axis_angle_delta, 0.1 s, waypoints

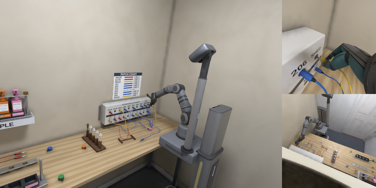R 628 -165 190, 54 4 -84, 7 -100 0, 3, tips 14 29 105, 13 51 106, 6 38 53. Base. Camera -523 1114 777, 69 -67 -26, -67 -74 11

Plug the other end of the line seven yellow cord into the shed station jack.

position: 0.4 0.0 0.1; rotation: 0.01 0.79 -0.61 0.3; gripper: 0.0; thumb: 0.2 0.9 -0.3; index: 0.1 -0.9 -0.3; middle: 0.0 0.0 0.0
